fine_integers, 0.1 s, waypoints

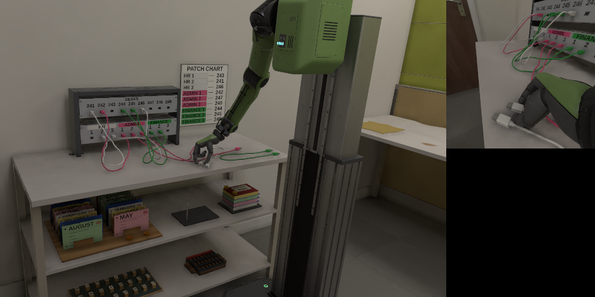R 102 -516 765, 32 37 -87, 75 -66 0, 15, tips 15 25 124, 15 68 126, 6 44 74, -10 40 66. Base. Camera 942 915 1352, -53 -79 -30, -84 54 7
10246,-51572,76485,-25978,-11730,-6751,1546,1518,2543,12422,1527,6797,12561,642,4382,7436,-989,4026,6643,0,0,0

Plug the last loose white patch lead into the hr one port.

10260,-51474,76425,-25963,-11733,-6744,806,1519,3043,12423,1527,6196,12561,638,4376,7438,-988,4026,6653,4,0,-6
